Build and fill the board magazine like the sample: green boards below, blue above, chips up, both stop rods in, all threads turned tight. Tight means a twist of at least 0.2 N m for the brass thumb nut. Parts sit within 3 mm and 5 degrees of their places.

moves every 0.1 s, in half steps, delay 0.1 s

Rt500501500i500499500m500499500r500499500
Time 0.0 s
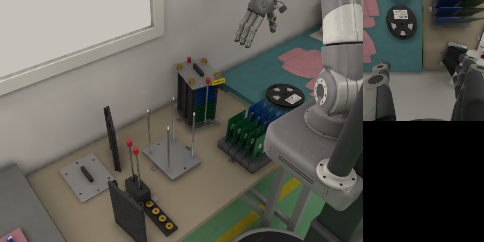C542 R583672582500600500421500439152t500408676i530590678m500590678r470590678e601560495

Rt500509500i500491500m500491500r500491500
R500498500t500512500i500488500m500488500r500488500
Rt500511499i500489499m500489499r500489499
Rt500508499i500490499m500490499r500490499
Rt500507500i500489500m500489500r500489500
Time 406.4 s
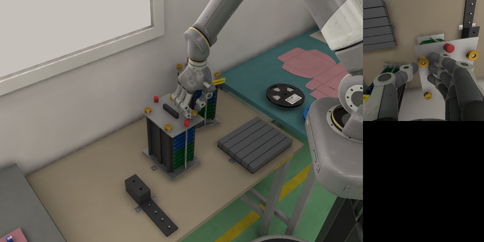C542 R514702496494600496414493450020t500476676i530520678m500520678r470521678e563552464

Rt500505500i500494499m500495500r500496500
Rt500499500i500496500m500495500r500496500
Rt500499500m500499500r500495500
Rt500505498i500499499m500498499r500499499
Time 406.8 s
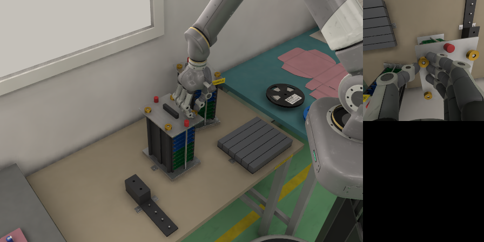C542 R514702496494600496414493450013t500480676i530514678m500516678r470516678e563552464

Rt500513495i500496498m500495498r500497498
Rt500520492i500493497m500491497r500494497
R500500500t500520491i500491496m500490496r500493497
Rt500517493i500490496m500489496
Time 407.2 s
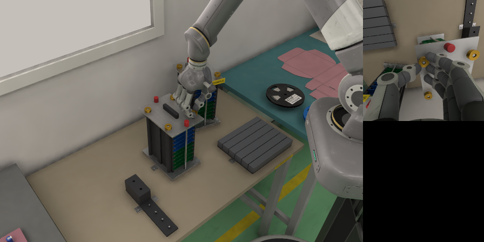C542 R514702496494600497414493450007t500484674i530513678m500515678r470511676e563552464

Ri500489496
hold
R499500497499502502500r500499500
R499500497499514502500
R502500497500528500500
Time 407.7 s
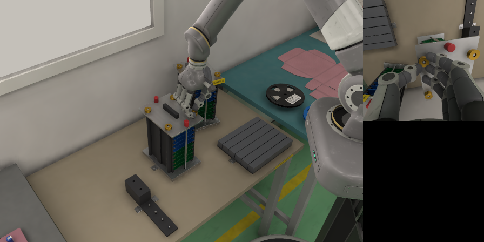C542 R514702496494600496413493450005t500486674i530513678m500514678r470507674e564552464

R505500496500548500500
R506500497500564500500
R507500495500572500500
R507500492500570500500t500515493i500491496m500490496
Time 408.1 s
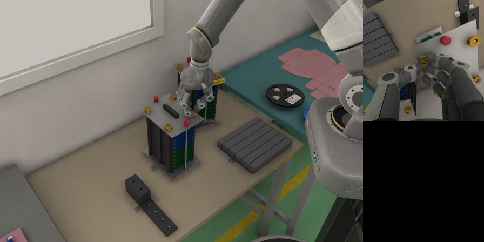C542 R515702497493600499402493481005t500486674i530513678m500514678r470507674e562551461

R504500493500544500500
hold
R499502495498506499500
hold
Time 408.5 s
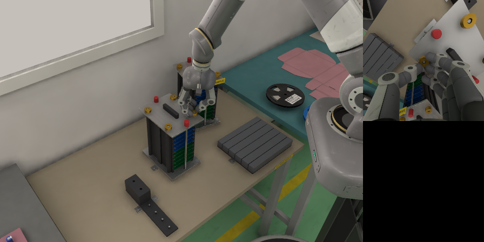C542 R516702497493600502401492512005t500486674i530513678m500515678r470507674e559550456

hold
R499502495499522502500
R500502493499540502500
R500502493500544500500
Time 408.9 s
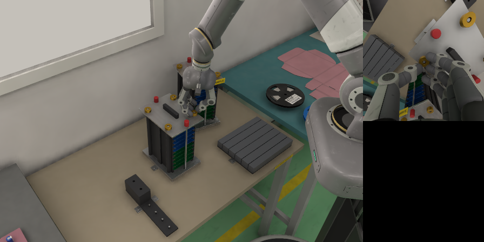C542 R517702497493600501402493518006t500486674i530514678m500515678r470507674e559550456

R501504491500540500500t500511496i500491497m500494498e478502474
R499504490500524500500t500503499i500497499m500501500
Rt500498500i500501500m500504501r500501500
R495506493t500496500i500503500m500505501r500502500
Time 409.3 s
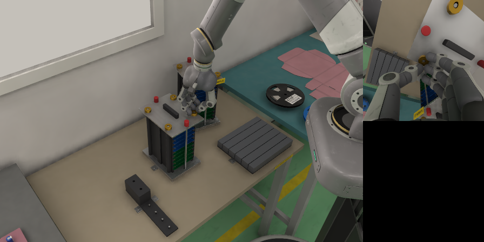C542 R517701496493600503410492543000t500488673i530514677m500511677r470507674e556550452

Rt500495500i500504500m500506501r500504500
Rt500494501i500505501m500506501r500505501
Rt500489502i500507500m500509500r500511502
Rt500488503i500506500m500506500r500511503
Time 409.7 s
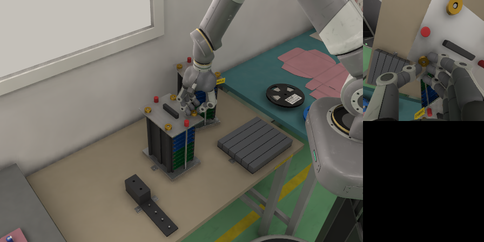C542 R517702496493600503410492544010t500483673i530518678m500517678r470510674e556550451

Rt500488503r500510503
hold
Rt500492502r500503501
R503500499
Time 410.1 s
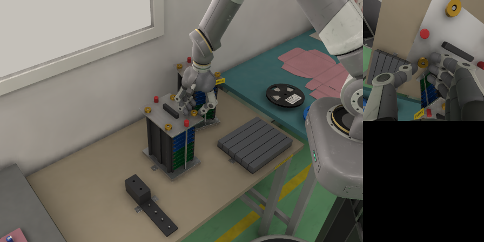C542 R517702495493600503410492544026t500474675i530523678m500523678r470521678e556550451

R503498499r500501500
R500498500t500498501r500501500
Rt500504499
Rt500505499
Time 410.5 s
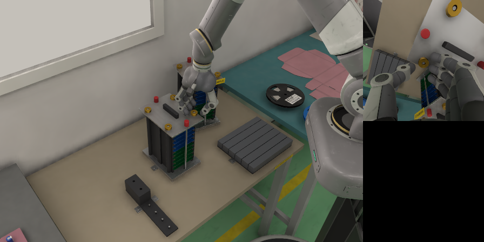C542 R517701495493600503410492544031t500469677i530524678m500523678r470523678e556550451

Rt500505499
R502498501t500503500
R502486501
R500474500500502500500
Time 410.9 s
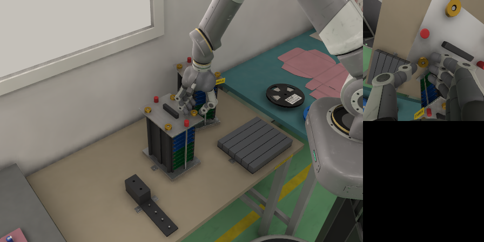C542 R517701496493600503410492544026t500473676i530524678m500523678r470523678e556550451

R499466497500512500500
R496460495500526500500
R484458484498552499500
R474460473498576499500
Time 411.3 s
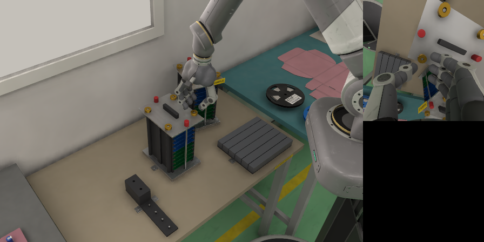C542 R517694495493600504415492552026t500474676i530524678m500523678r470523678e558546446

R464470463501590498500
R458478457501594498500
R456488453500594500500
R457498451500596500500
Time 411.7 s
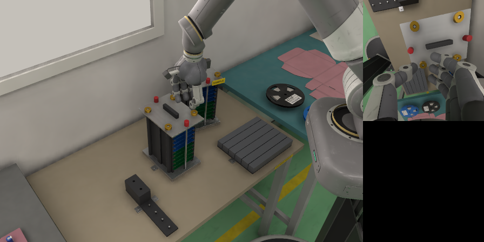C542 R509687488497600507464493593025t500474676i530524678m500523678r470523678e552545430

R457510451501598498500
R458522450501600498500
R462534454500600500500
R468542463499598502500
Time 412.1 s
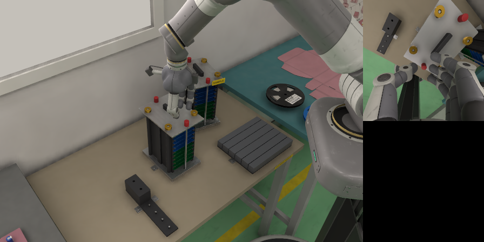C542 R500688477503600507538493592025t500474676i530524678m500523678r470523678e541553413

R477542475499580502500
R486538487500554500500
R494532494500530500500
R500526500500512500500
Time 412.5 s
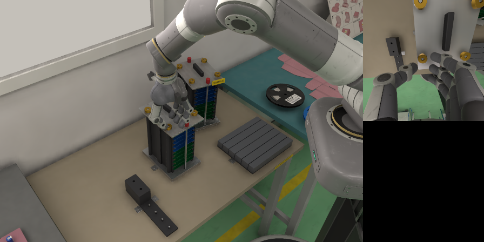C542 R494697471506600504584493554026t500474676i530524678m500523678r470523678e532566404

R502518501
hold
hold
hold
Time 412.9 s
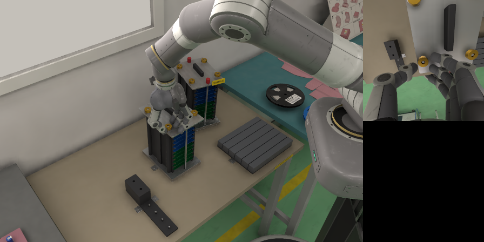C542 R494701471507600503586493550026t500474676i530524678m500523678r470523678e530569404

R500500500
R500502500499498502500
R500504500
Rt500504500i500497500m500497500r500496500
Rt500505500i500496500m500496500
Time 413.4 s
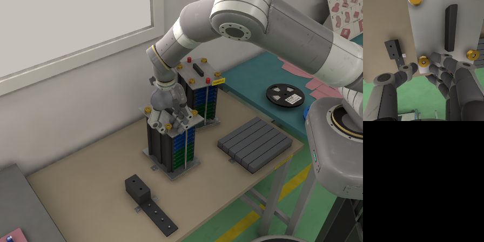C542 R494702470506600503586494551026t500474676i530524678m500523678r470523678e530568405

Rt500505500i500496500r500496500
Rt500505500i500496500m500496500r500495500
Rt500505500i500496500m500496500
Rt500505500i500496500m500496500r500495500
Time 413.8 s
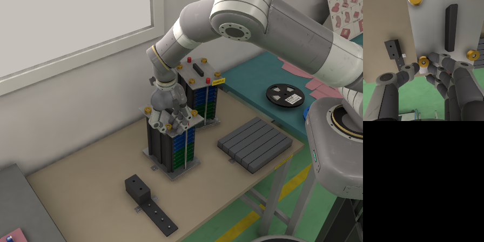C542 R494702471506600503586494551016t500479676i530520678m500519678r470519678e530568405

Rt500501500i500496500m500496500r500496500
Ri500496500m500501500
Rt500506497i500499499m500498499r500499499
Rt500512495i500497498m500496498r500497498
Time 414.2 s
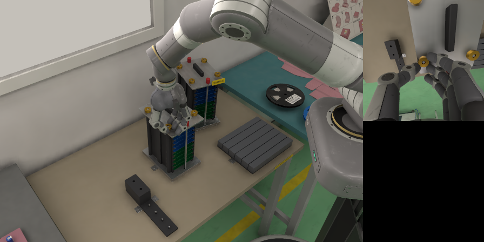C542 R494702470506600503586494551012t500481676i530515678m500517678r470513678e530568405

Rt500510496i500498499r500498499
Rt500509497i500497499m500496499
Rt500510496i500495498m500495498r500498499
Rt500512495i500494498m500494498r500497499
R501500503502502501500t500514494i500493497m500493497r500496498
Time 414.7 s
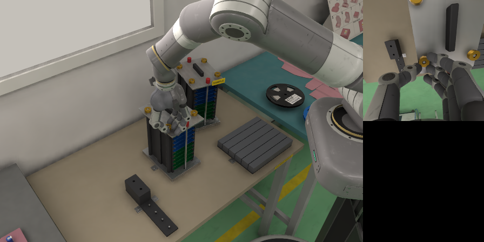C542 R494702470506600503586494551007t500484675i530516677m500515677r470511676e530569405

R499498502502512501500t500515494i500492497m500492498r500496499
R498498503500522500500t500516493i500490497m500491497r500496499
R498498503500536500500i500490496r500498499
R495498504500548500500i500490496m500491497r500498499
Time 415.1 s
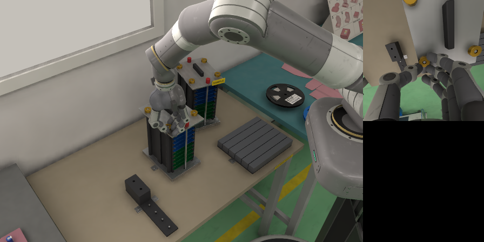C542 R494702470506600502592494540005t500486675i530515677m500515677r470506675e530570404

R495498504500556500500i500491497r500499500
R494498506500562500500t500513494i500492497m500492497r500500501
R493498508500566500500t500512495i500493498r500501501
R495498509500566500500t500511496m500494498
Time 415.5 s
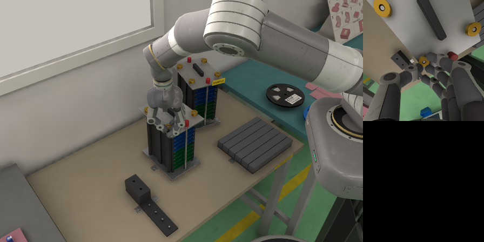C542 R492702470507600499600493498003t500487674i530515677m500514677r470506675e527574401

R497498510500560500500t500510496i500494498r500501500
R498498511500552500500t500507497i500495498m500496498
R500500512502532501500t500502499i500497499m500499500
R503498511503512499500t500498500i500499499m500504501
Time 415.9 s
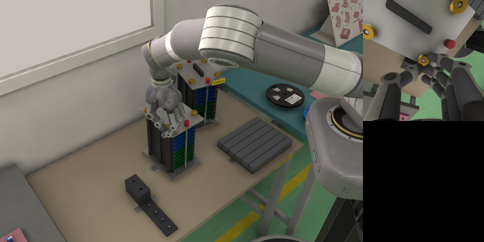C542 R491702469506600496591493460000t500488674i530516678m500511676r470506675e525580398

R505498512t500496500i500501499m500505501r500502500
R505498512500502500500t500495500i500502499m500506500r500503500
Rt500494500i500503499m500506500r500505500
Rt500488501i500508500m500507501r500512502
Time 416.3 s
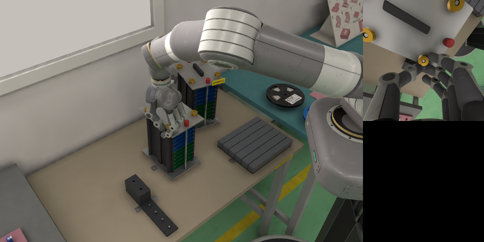C542 R491702470506600496590493457008t500484674i530518677m500516677r470508675e525580398

Rt500489501i500506501r500512502
Rt500490501i500503501m500504501r500510502
Rt500492501r500506501
R498502499500494500500t500494501
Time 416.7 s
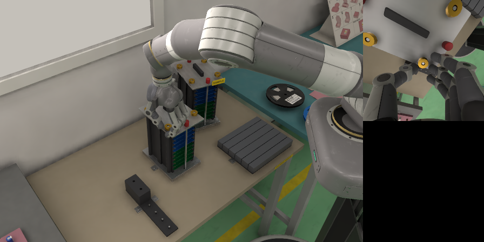C542 R491702471506600497590493457025t500474675i530524678m500522678r470521677e525580399

R502500497500468500500r500502501
R506494497500438500500t500502500
R510494499500416500500t500504500
R512498500500406500500
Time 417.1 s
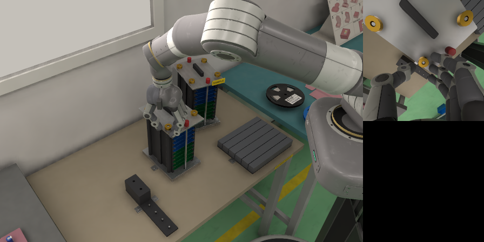C542 R492701471506600499599494489029t500471676i530524678m500523678r470523678e526577400

R510500499502410501500
R509500501502424501500
R507498500500456500500
hold
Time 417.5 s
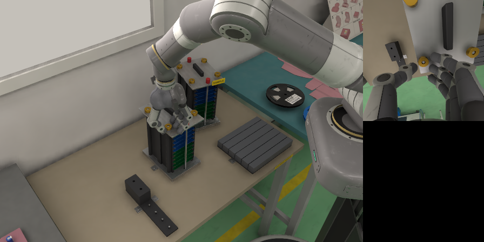C542 R494701471505600503587494549026t500474676i530524678m500523678r470523678e530569404

hold
R500504500501502498500
R500506500
R499506502501502498500
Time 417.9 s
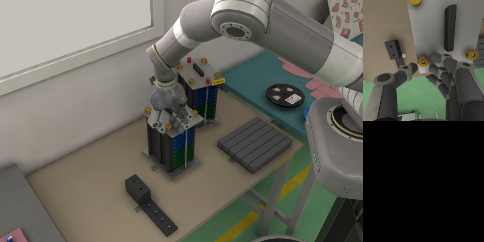C542 R494702471506600504586493550026t500474676i530524678m500523678r470523678e530568405

Rt500504500i500496500m500496500r500496500
Rt500505500i500495500r500495500
Rt500505500i500495500m500495500r500495500
Rt500505500i500495500m500495500r500495500
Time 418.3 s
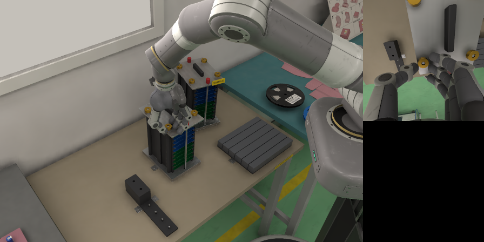C542 R494702471507600504587492550019t500477676i530520678m500520678r470520678e530569404

Rt500505500i500495500m500495500r500495500
Rt500499500i500495500m500495500r500495500
Rt500503499i500499500m500499500r500499500
Rt500508497i500498499m500497499r500498499
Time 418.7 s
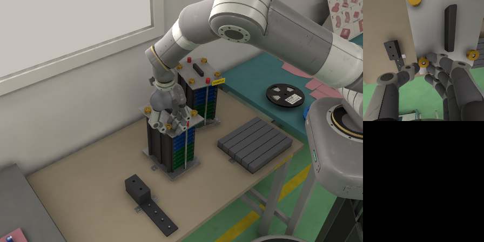C542 R494702471506600504587493550014t500479676i530515678m500516679r470514678e530569404

Rt500514494i500496497m500494497r500496497
Rt500515494i500495497m500493497r500494497
Rt500514494i500495498m500492497
Rt500515494i500494498m500491496r500496499
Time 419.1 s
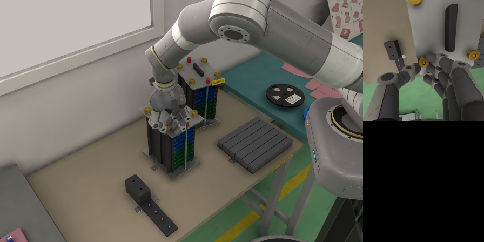C542 R494702471506600504587493550011t500482675i530514677m500516678r470510676e530569404

Rt500517493i500493498m500489496r500497499
hold
R502498501500502500500t500517493i500492498m500488496r500498500
R502498501500512500500r500498500
R499498502500528500500i500492497
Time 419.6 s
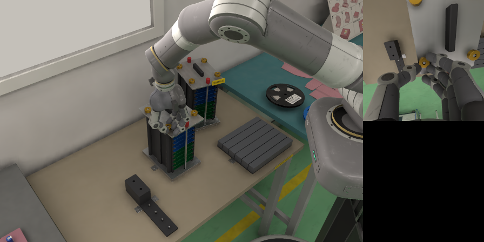C542 R494702470507600504587492549009t500483675i530513677m500516678r470507675e530569404

R497498501500548500500m500487495
R495500501500564500500e487532479
R494500503500572500500
R495500501500568500500
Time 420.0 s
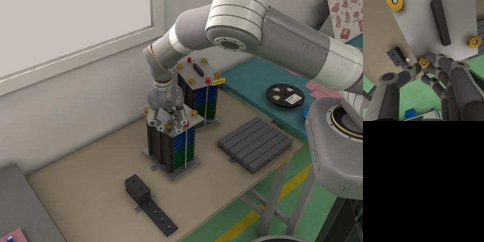C542 R493702470507600501598492518009t500484675i530512677m500517678r470505675e528574401

R497498505502542501500
R500498507502516501500
Rt500512495i500493498m500491497
R501498505500502500500
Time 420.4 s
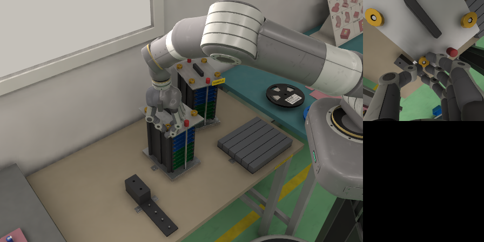C542 R492702470507600499599493487004t500486674i530513677m500514677r470505675e526578399

hold
R503498506500504500500t500510495i500493497r500501500
R500498507500520500500t500509496i500494498m500492497r500502501
R499498509500536500500
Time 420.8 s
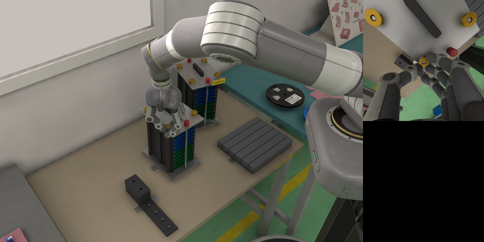C542 R492702470507600499599493486004t500486674i530514677m500514677r470505675e526578399

R498498511502542501500t500509496
R498498511502540501500t500507497i500495498m500494498
R501498510500526500500t500502499i500498499m500498499
Rt500499500i500499500m500503501
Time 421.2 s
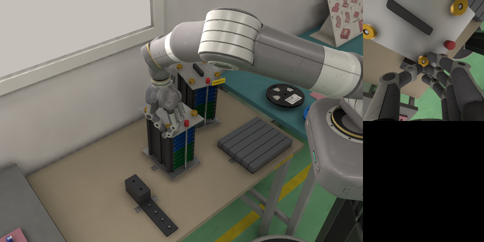C542 R491702469507600497592493460001t500486674i530515678m500511677r470507675e525581398

Rt500497500i500501500m500505501r500502500
R505498512503502499500t500496500i500502500m500506501r500504500
Rt500495500i500503499m500506500r500505500
Rt500492500i500506499m500509500r500512501
